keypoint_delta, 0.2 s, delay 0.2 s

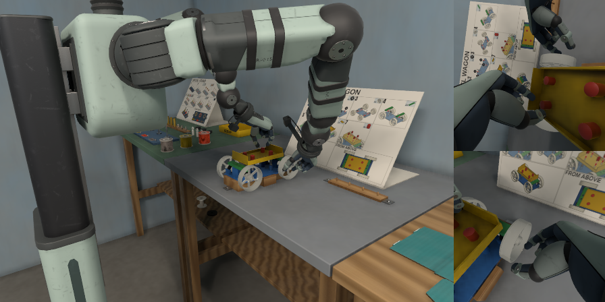R 181 324 878, -58 72 39, 75 27 61, 18, tips 12 19 105, 13 61 105, 5 37 62, -9 34 55. L 106 264 955, 5 93 36, -100 7 -5, 10, tips 12 -23 104, 13 -56 105, 5 -37 62, -9 -34 55. Base. Camera 374, -1 28 96, 100 4 0

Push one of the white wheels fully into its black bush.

R497499504498500497505503502t500500500i499500500m500500500r500500500 L500500500t500500500i500500500m500501499r500500500 B500500500
